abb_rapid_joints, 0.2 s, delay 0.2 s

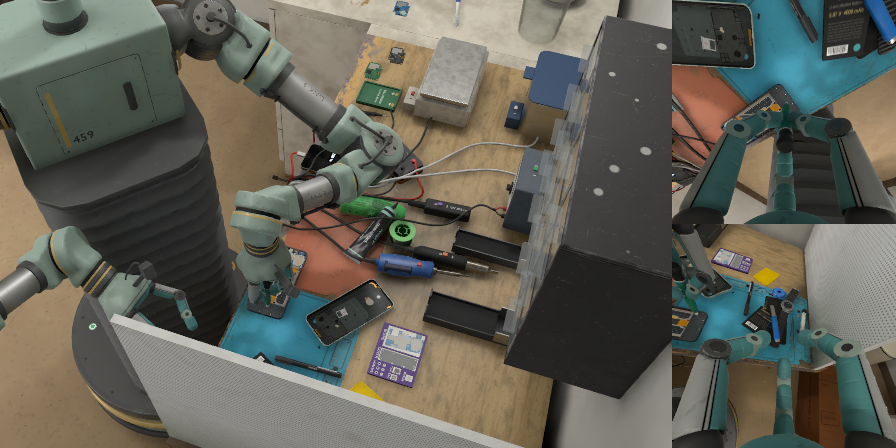R joints 78 31 -127 142 15 -94 -131, 411 -30 141, 71 50 -50, 49 -86 -15, 36, tips 0 -26 146, 23 13 147, -22 12 146. L joints 53 36 -65 126 119 -138 -100, 373 150 99, 0 0 -100, 61 -79 0, 6, tips 0 14 146, 10 -4 147, -8 -3 146. Torso joints 377. Base. Camera 1015 -79 1259, -50 29 -82, 48 87 1
T_ROB_R: MoveAbsJ [77.7,31.1,-126.5,142.2,14.8,-94.1,-130.5], vmax, fine, tool0;
T_ROB_R: g_MoveTo 35.5;
T_ROB_R: Set_thumb [0.0,-25.9,146.5];
T_ROB_R: Set_index [22.8,13.2,146.8];
T_ROB_R: Set_middle [-21.7,12.5,146.2];
T_ROB_L: MoveAbsJ [52.8,35.9,-64.6,126.4,118.9,-138.0,-100.1], vmax, fine, tool0;
T_ROB_L: g_MoveTo 6.1;
T_ROB_L: Set_thumb [0.0,14.1,146.0];
T_ROB_L: Set_index [9.5,-4.5,146.6];
T_ROB_L: Set_middle [-7.9,-3.2,145.7];
Set_torso [377.1];
Set_base [0.0,0.0,0.0];

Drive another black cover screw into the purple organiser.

T_ROB_R: MoveAbsJ [77.9,31.1,-126.4,142.3,15.1,-94.2,-130.6], vmax, fine, tool0;
T_ROB_R: g_MoveTo 35.7;
T_ROB_R: Set_thumb [0.0,-25.4,146.1];
T_ROB_R: Set_index [22.3,13.2,146.2];
T_ROB_R: Set_middle [-21.9,12.5,146.2];
T_ROB_L: MoveAbsJ [47.5,33.3,-57.5,125.9,124.8,-149.9,-143.3], vmax, fine, tool0;
T_ROB_L: g_MoveTo 34.1;
T_ROB_L: Set_thumb [0.0,-18.8,122.2];
T_ROB_L: Set_index [-21.3,18.5,116.8];
T_ROB_L: Set_middle [20.8,18.8,116.9];
Set_torso [376.1];
Set_base [-0.1,0.1,0.0];
